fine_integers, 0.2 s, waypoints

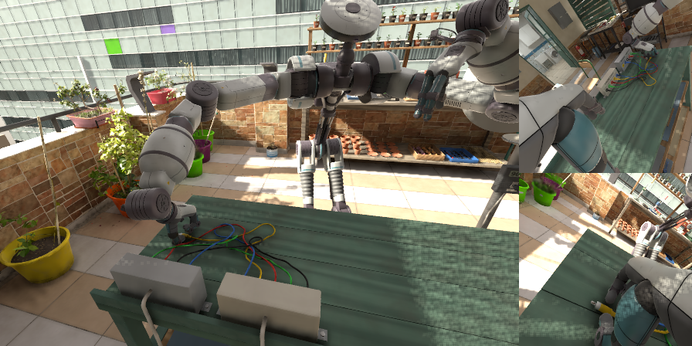R 597 -694 4, 0 1 -100, -89 46 0, 9, tips 24 37 133, 26 79 135, 9 54 92. L 588 72 392, 0 1 -100, -58 82 1, 119, tips 22 14 152, 30 -130 154, 6 -130 154. Base. Camera 1233 -474 568, -88 6 -47, 9 100 -4
59687,-69448,395,-16393,26787,83,890,2417,3737,13288,2600,7950,13522,852,5385,9239,58793,7226,39248,9479,-29942,-153,11900,2151,1361,15192,2991,-12962,15359,582,-13014,15447,0,0,0

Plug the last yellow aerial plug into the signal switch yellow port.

59655,-69375,-101,-16327,26853,90,888,2396,3686,13283,2606,7966,13517,852,5429,9203,58790,7290,39178,9476,-29930,-151,11900,2151,1361,15192,2991,-12960,15360,582,-13013,15448,12,6,4
